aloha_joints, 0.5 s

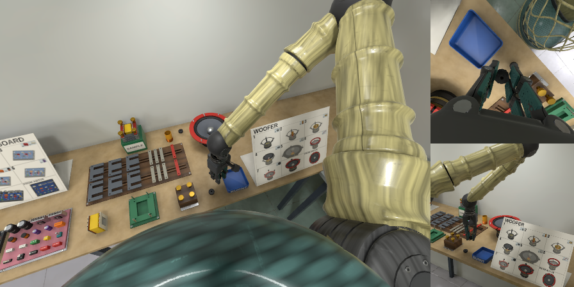R joints 114 34 32 135 -109 -45 72, 479 -166 125, 1 0 -100, -43 90 0, 25. Torso joints 783. Base. Head -19 52. Camera 122 -28 844, 58 -20 -79, -33 -94 0
[1.994, 0.595, 0.551, 2.351, -1.897, -0.790, 1.261, 0.22, 0.783, 0.000, 0.000, 0.000, -0.334, 0.908]

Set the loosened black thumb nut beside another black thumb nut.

[1.732, 0.573, 0.645, 2.361, -2.159, -0.912, 1.901, 0.15, 0.783, 0.000, 0.000, 0.000, -0.334, 0.908]
